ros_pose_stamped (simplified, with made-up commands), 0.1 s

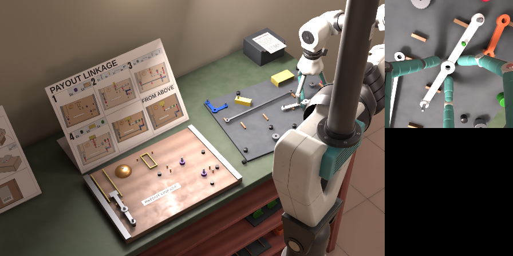R 358 -585 25, 0 1 -100, -86 51 0, 32, tips 0 -22 200, 19 11 199, -19 11 199. Base. Camera -371 800 1395, 49 -53 -70, -76 -65 -4
pose: {position: {x: 0.3579, y: -0.5846, z: 0.0252}, orientation: {x: -0.497, y: 0.868, z: 0.003, w: 0.001}}
gripper: {position: 0.0318}
thumb: {thumb_x: 0.0000, thumb_y: -0.0225, thumb_z: 0.1996}
index: {index_x: 0.0195, index_y: 0.0110, index_z: 0.1993}
middle: {middle_x: -0.0191, middle_y: 0.0111, middle_z: 0.1993}
base: {forward: 0.0000, left: 0.0000, turn_left: 0.000}

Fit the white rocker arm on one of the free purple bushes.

pose: {position: {x: 0.3580, y: -0.5847, z: 0.0253}, orientation: {x: -0.497, y: 0.868, z: 0.003, w: 0.001}}
gripper: {position: 0.0239}
thumb: {thumb_x: 0.0000, thumb_y: -0.0175, thumb_z: 0.1996}
index: {index_x: 0.0154, index_y: 0.0090, index_z: 0.1993}
middle: {middle_x: -0.0151, middle_y: 0.0091, middle_z: 0.1993}
